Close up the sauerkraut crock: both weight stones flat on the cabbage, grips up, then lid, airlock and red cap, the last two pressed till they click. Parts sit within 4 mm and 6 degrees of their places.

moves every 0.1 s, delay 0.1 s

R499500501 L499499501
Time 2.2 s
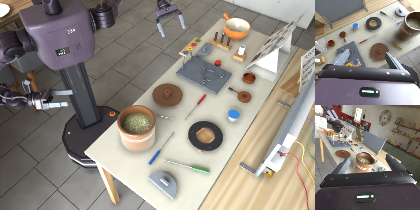C552 R404714429599507512514458410110e276729464 L521707535536573442409515462110e446693614

B501500504
B504501515
R499499500 B507501530
B510502544
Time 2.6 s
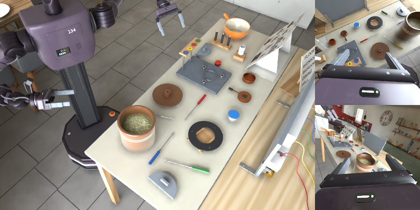C552 R406714430599507514516458411110e278729462 L521707538537573443409515461110e445693615

B513502555
B515503564
B516503569
B516504571
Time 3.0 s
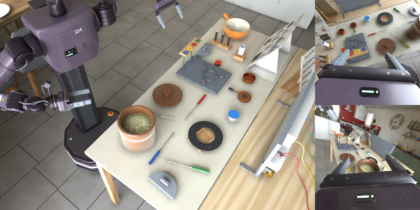C552 R429714432594507532532458415110e293729443 L521707560547573451418515444110e434693622

B516504570
B515503566
B513503558
B511502547
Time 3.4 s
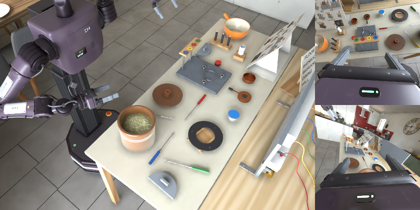C552 R452714441586507551549458424110e318729423 L517707585556573462432515429110e418693627

L498499500 B508501535
B504501520
hold
hold
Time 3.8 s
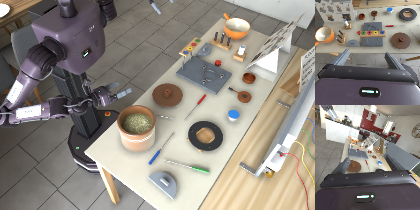C552 R462714446581507559556458428110e332729415 L513707596559573467438515423110e409693628

hold
hold
hold
hold
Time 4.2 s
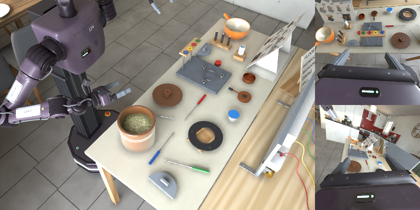C552 R461714446581507559556458428110e332729415 L513707596559573467438515423110e409693629

hold
hold
R504502492500504502460
R510506483500508505460
R514509476500512507460
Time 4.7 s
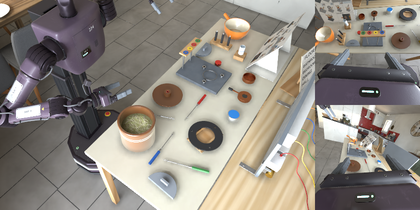C552 R462714445582508557555459427110e333729415 L513707596559573467438515423110e409693629

R517510471500515509500
R518511469501516509460
R518512468501517509460
R517514468501517509470
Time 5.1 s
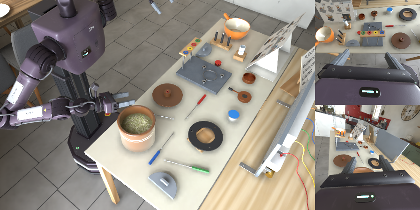C552 R471719431591520536541467415063e335727411 L513707595559573467438515423110e409693629

R517514469502516509500
R516514469503516509500
R516514469503517508500
R516515470503517508500
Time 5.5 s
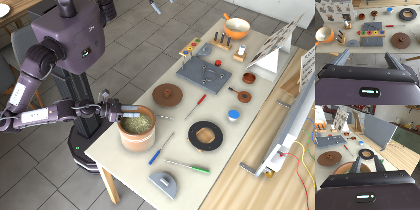C552 R479726417594532514523474406040e341726406 L513707595559573467438515423110e409693629

R515515470504517508500
R515516470504517508500e525510496
R515517471505516507500e528512498
R514518472505516507500e528511499
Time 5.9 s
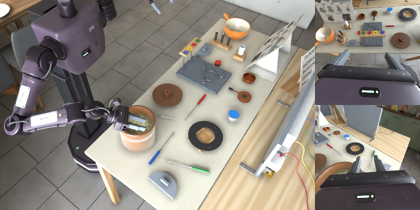C552 R486733404590543493501482402040e351728403 L513707595559573467438515423110e409693629

R514519471505517507500e529511500
R514519471505517507500e530510502
R513521472506517506500e529510504
R513523472506517506500
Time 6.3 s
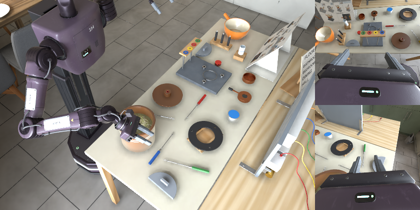C552 R493742391581553475478489403040e364733403 L513707595559573467438515423110e409693629

R513525472506517505500
R513527472506517505500
R512531473506517505500
R512535474507517504500
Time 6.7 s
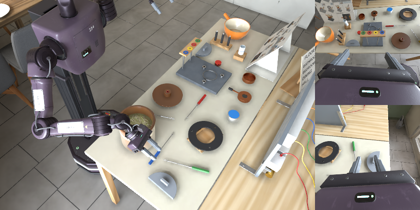C552 R499752380569562463457494410040e376736405 L513707596559573467438515423110e409693629

R511541475507516503500
R509544479505513503500
R506543485503509502500
R503534492502505500500e508504505
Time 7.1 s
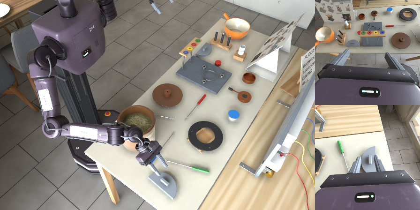C552 R505772369555570454436499423040e386737407 L513707596559573467438515423110e409693628

R499524496501503500500e503504505
R498513499
R499504499
hold
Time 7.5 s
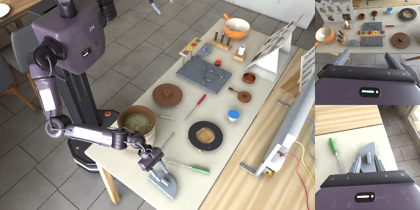C552 R505781367552571453433500426040e388738409 L513707596559573467438515423110e409693628

hold
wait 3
R497499500
hold
hold
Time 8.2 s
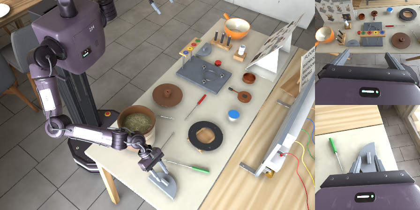C552 R505781367552571453433500425040e388738409 L513707596559573467438515423110e409693628

hold
R501507497
R504514494
R505515494
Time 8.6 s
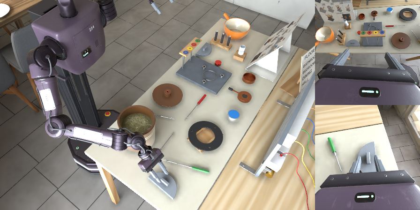C552 R506784366552571453433500426040e389738409 L513707596559573467438515423110e409693628

R504512495
R503510496
R502508497
R501505498
